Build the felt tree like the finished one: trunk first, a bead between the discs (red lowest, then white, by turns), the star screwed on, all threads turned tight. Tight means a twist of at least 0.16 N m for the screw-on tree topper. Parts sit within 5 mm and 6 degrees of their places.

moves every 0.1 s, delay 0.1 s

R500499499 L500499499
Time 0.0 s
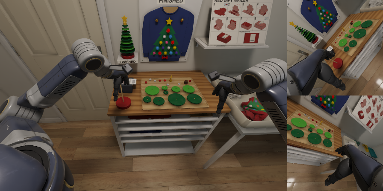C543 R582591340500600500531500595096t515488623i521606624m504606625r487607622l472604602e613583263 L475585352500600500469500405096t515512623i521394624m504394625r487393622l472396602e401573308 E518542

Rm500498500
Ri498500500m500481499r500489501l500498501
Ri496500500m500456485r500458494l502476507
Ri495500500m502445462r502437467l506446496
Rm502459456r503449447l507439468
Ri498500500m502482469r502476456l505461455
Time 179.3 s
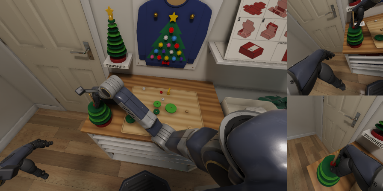C550 R438622339466592482454500589009t516529624i516561626m507545565r490542557l478541552e524622294 L410621274524597509537500407096t515512623i521394624m504394625r487393622l472396602e417612178 E478550

R515490506t500497500i500503500
R527484511t500496500i499504500
R539484515t500489500i500513499m500500502r500500502l500500502
R547487516t500481500i500520499m500499506r500501504l500499503
R551495513500498500500t500476500i500525500m500500505r500499506
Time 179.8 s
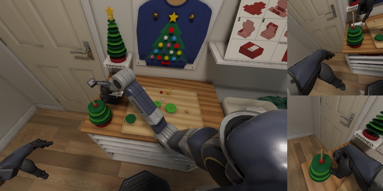C550 R451616344465592483454500589022t516520625i515570626m507545566r490541559l478541553e527622295 L410621274524597509537500407096t515512623i521394624m504394625r487393622l472396602e417612178 E478550

R553502510500497500500t500478500i500523500m499500506r500500504l501497504
R553508507499497500500t500487500m499499505r500500503
R552512505499497500500r500500502l501499503
R552514505500497500500r500500502
R552514505500497500500
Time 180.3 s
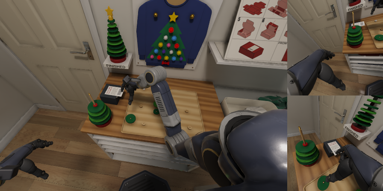C550 R480620349466592481450500587059t516496625i515597626m506543574r490541565l479538558e537627290 L410621274524597509537500407096t515512623i521394624m504394625r487393622l472396602e417612178 E478550

R552513505500497500500r500500501l500500501
R552513505500496499500l500500501
R552514505500496499500
R552514505500497500500
R552514505500497500500
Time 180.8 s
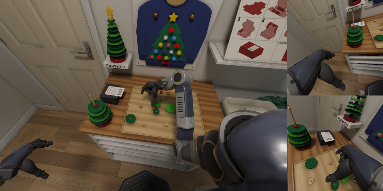C550 R509627352467592479444500583059t516496625i515597626m506543574r490541566l479539559e545630284 L410621274524597509537500407096t515512623i521394624m504394625r487393622l472396602e417612178 E478550

R552514504500497500500
R550517504500497499500
R548522505500497499500
R543529504
R536534503500499500500
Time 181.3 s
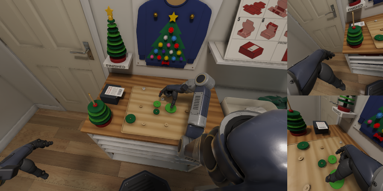C550 R536638355468592477440499580059t516496625i515597625m506543574r490541566l479539559e550629285 L410621274524597509537500407096t515512623i521394624m504394625r487393622l472396602e416612178 E478550

R524531502
R514523501
R506513500
hold
hold
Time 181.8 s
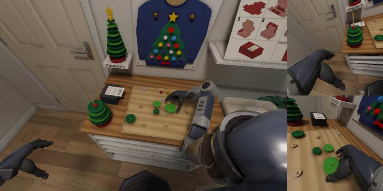C550 R545651356468592476440500580059t516496625i515597625m506543574r490541566l479539559e551630283 L409621274524597509537500407096t515512623i521394624m504394625r487393622l472396602e416612178 E478550

hold
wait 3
R499499499
hold
hold
hold
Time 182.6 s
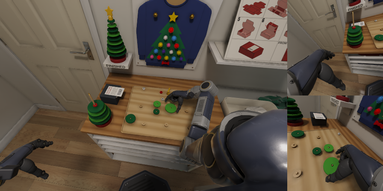C550 R545650356469592477440500580059t516496625i515597625m506543574r490541566l479539559e551630283 L409621274524597509537500407096t515512623i521394624m504394625r487393622l472396602e416612178 E478550

R500506499
R500511498
R500513498
R500511499
R500506499
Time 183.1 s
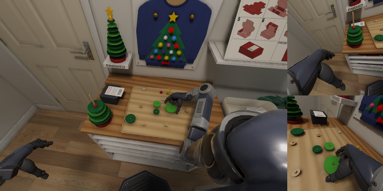C550 R545655356469592477440500580059t516496625i515597625m506543574r490541566l479539559e551630282 L409621274524597509537500407096t515512623i521394624m504394625r487393622l472396602e416612178 E478550

hold
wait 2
R501500499t500504500i500495500
hold
R500501500i500496500
R500500500t499503500i499496500
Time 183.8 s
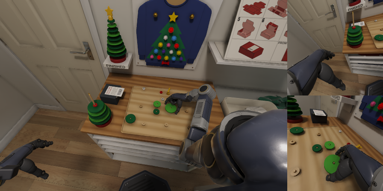C550 R545657356469592477440500580053t516500625i515592626m506543574r490541566l479539559e551630281 L409621274524597509537500407096t515512623i521394624m504394625r487393622l472396602e416612178 E478550

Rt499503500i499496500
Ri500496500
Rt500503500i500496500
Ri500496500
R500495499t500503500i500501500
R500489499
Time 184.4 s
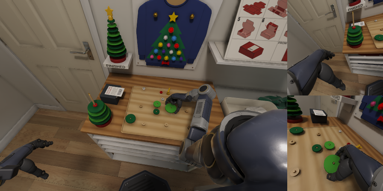C550 R545656356469592477440500580047t515503625i515587625m506543574r490541566l479539559e551630281 L409621274524597509537500407096t515512623i521394624m504394625r487393622l472396602e416612178 E478550

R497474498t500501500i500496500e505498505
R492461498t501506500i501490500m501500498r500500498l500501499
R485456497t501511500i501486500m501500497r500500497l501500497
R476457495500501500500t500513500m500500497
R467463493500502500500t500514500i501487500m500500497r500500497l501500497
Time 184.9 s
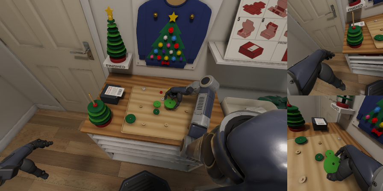C550 R540639355469592477440500580040t515507625i515582626m507543572r490541564l479539557e552629284 L409621274524597509537500407096t515512623i521394624m504394625r487393622l472396602e416612178 E478550

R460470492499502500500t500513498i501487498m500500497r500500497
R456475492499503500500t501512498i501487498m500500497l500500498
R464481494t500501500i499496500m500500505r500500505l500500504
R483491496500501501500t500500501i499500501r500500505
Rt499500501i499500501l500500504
